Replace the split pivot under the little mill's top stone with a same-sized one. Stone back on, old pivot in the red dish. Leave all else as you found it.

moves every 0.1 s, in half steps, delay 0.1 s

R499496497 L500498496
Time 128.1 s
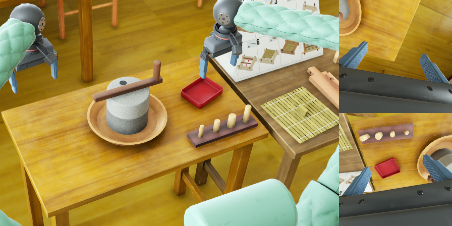C544 R557780587500600500418500443110e669715526 L423774552500600500417500444110e395736430

L506500501500504500500
L515502505500512500492
L531508514500524500500
L547514522500536500493
L562516529500546500500e524518553
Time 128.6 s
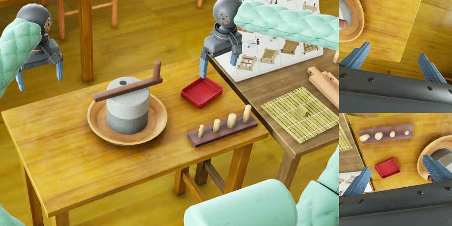C544 R557780587500600500418500443110e669715526 L430776556500600500409500459095e397738435

L569518532500552500493e529516557
L571520533500554500500e530522563
R500496496 L572522536501556498493e531528565
L572520536503554499500e534526564
L574522535502556501493e538526566
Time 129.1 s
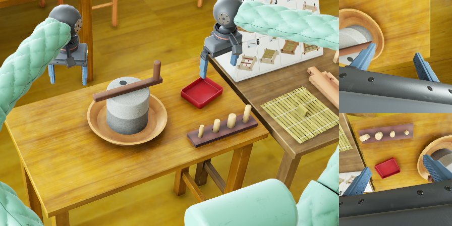C544 R557780587500600500418500443110e669715526 L449782566500600500400500509081e404742448

L574520535500556500500e542526566
L574520536500556500493e544530567
L572522536500554500500e544532562
L574520535501556498493e547530564
L573520534501556498500e549530560
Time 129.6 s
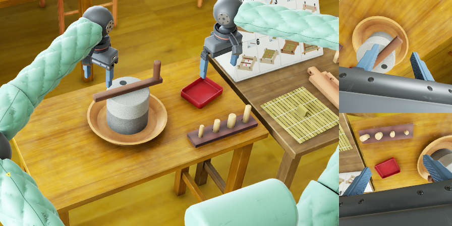C544 R558781587500600500418500443110e669715526 L470789577500600500419500559060e415747463

L573522534502554501494e553530562
L566518533502550501500e552528555
L560516528500546500500e551528552
L545512521500532500500e541524539
L533508513503516499500
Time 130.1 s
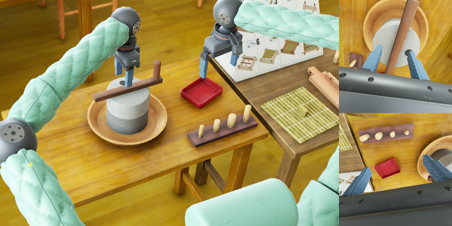C544 R558781587500600500418500443110e669715526 L487795586500600500452500588054e426752475

L517502506503504499500
L506498501500502500497
L501496498500500500497
L499498497
hold
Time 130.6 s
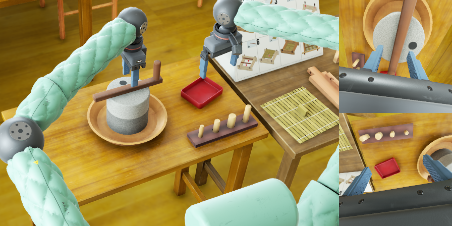C544 R557780587500600500418500443110e669715526 L490795587500600500454500589051e428753477

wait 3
L500496496
L499494493
hold
hold
L499496497
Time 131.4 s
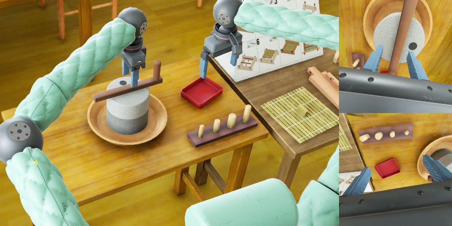C544 R557780587500600500418500443110e669715526 L489795587500600500454500589051e427753476

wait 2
L500504500
L498514504500500500495
L497528505
L497536507500498500500
L497534505e510524516
